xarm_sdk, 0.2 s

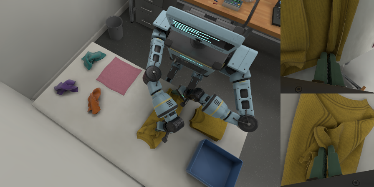R 578 43 831, 16 -35 -92, 37 -85 38, 5. L 271 9 820, -8 -66 -74, -7 -74 67, 4. Base. Camera 830 57 1898, -35 -22 -91, -53 84 1
right.set_servo_cartesian([578.0, 43.5, 830.6, 157.5, -0.1, 23.9])
right.set_gripper_position(41)
left.set_servo_cartesian([271.2, 8.9, 819.9, 138.1, 0.7, -5.9])
left.set_gripper_position(29)
base.move(0.0, 0.0, 0.0)

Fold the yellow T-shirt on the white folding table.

right.set_servo_cartesian([580.5, 44.8, 830.7, 158.2, 0.0, 23.9])
right.set_gripper_position(173)
left.set_servo_cartesian([271.7, 10.8, 820.9, 138.1, 0.7, -5.9])
left.set_gripper_position(137)
base.move(-0.1, 0.0, 0.0)
